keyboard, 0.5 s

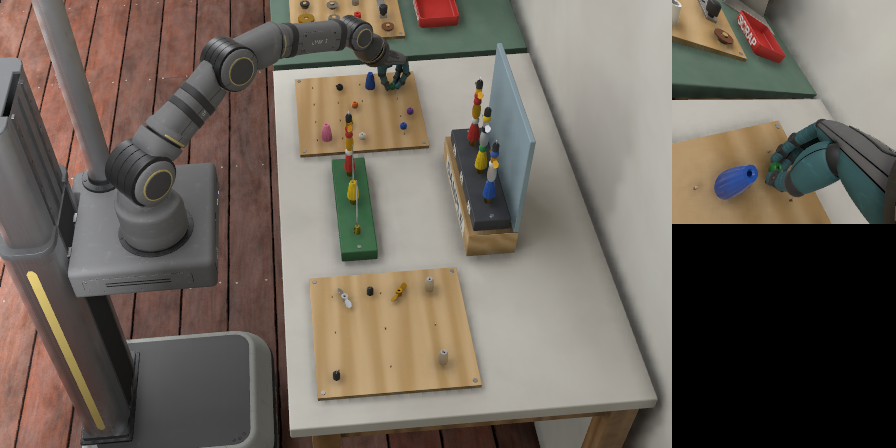R 94 1272 1580, 0 100 0, 87 0 49, 9, tips 13 28 105, 20 50 106, 5 49 105. Base. Camera 1286, -2 74 67, 100 3 0

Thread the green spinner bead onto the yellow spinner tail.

> a11 r69 s47 e4 x9
